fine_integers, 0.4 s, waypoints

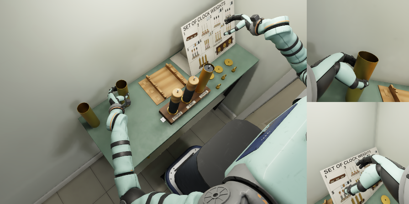R 466 -351 322, 62 44 -64, 57 -82 -1, 67, tips 13 0 104, 20 79 105, 5 79 105. L 601 153 131, 29 -81 -50, -94 -34 0, 45, tips 13 -12 104, 20 -70 105, 5 -69 105. Base. Camera 187 332 866, 33 -31 -89, -65 -76 2
46643,-35130,32238,-25135,-7907,-11674,6690,1289,-43,10443,2039,7891,10532,511,7921,10534,60078,15307,13067,18939,-13300,10939,4545,1306,-1154,10440,1991,-6980,10550,496,-6938,10502,0,0,0

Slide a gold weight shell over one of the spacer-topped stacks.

46727,-35129,32248,-25135,-7907,-11672,6740,1293,-34,10445,2037,7895,10529,510,7933,10535,60054,15344,13057,18945,-13301,10940,3045,1498,-3916,9842,1892,-5428,10347,496,-5485,10200,-2,31,1
